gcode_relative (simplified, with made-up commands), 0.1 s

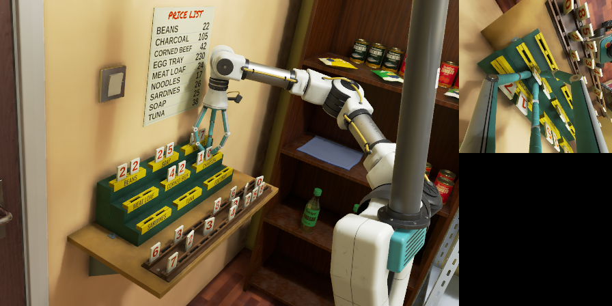R 712 -208 129, -3 3 -100, -66 75 5, 22, tips 0 -18 199, 15 9 199, -15 8 199. Base. Camera -80 733 711, 54 -72 -43, -74 -65 17

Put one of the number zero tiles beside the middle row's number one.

G91 G1 X-0.4 Y0.0 Z3.3 A0.0 B0.0 C0.0 S29.4
M100 (thumb) 0.0 1.0 -0.3
